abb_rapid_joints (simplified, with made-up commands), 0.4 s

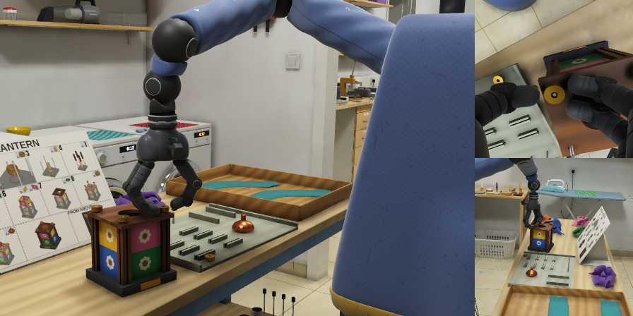R joints 115 12 -106 116 -70 18 131, 595 92 157, -1 0 -100, 46 89 0, 29, tips 0 -27 158, 15 24 160, -15 25 160. Torso joints 626. Camera -242 975 506, 58 -79 -19, -80 -59 2
MoveAbsJ [115.3,12.5,-105.8,116.0,-70.0,18.1,130.9], v10, fine, tool0;
g_MoveTo 28.9;
Set_thumb [0.0,-26.9,158.0];
Set_index [15.2,24.3,159.7];
Set_middle [-15.2,24.6,159.6];
Set_torso [625.8];

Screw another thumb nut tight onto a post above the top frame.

MoveAbsJ [118.2,11.7,-109.2,116.2,-65.9,19.2,86.0], v40, fine, tool0;
g_MoveTo 29.2;
Set_thumb [0.0,-27.4,158.1];
Set_index [15.2,24.5,159.6];
Set_middle [-15.2,25.2,159.5];
